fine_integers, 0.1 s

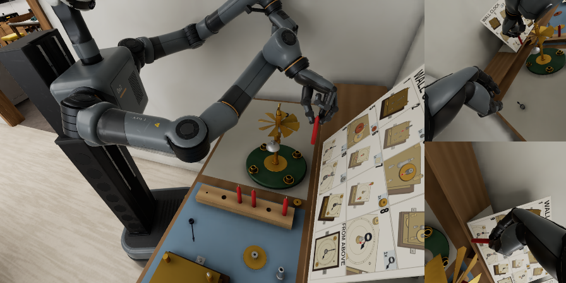R 703 -181 225, -11 -53 -84, 98 -19 -1, 2, tips 17 37 123, 24 52 124, 6 58 125, -14 42 56. L 682 181 284, 0 -1 -100, -65 76 -1, 15, tips 17 -31 123, 25 -63 124, 6 -63 124, -13 -41 67. Base. Camera 475 -691 629, -11 74 -66, 99 2 -14
70282,-18096,22472,20916,17326,-6196,153,1673,3673,12330,2388,5154,12443,560,5799,12470,-1352,4239,5617,68194,18064,28420,-10802,29490,-169,1512,1688,-3102,12337,2494,-6267,12422,560,-6260,12411,-1313,-4056,6679,0,0,0

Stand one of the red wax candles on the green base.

70833,-14404,20545,22207,16038,-6446,0,1703,4881,11927,2310,4712,12227,560,5090,12158,-1340,4243,5609,68161,18070,28443,-10801,29497,-181,1483,1699,-3136,12341,2440,-6199,12426,560,-6217,12410,-1315,-4056,6690,4,-4,-1
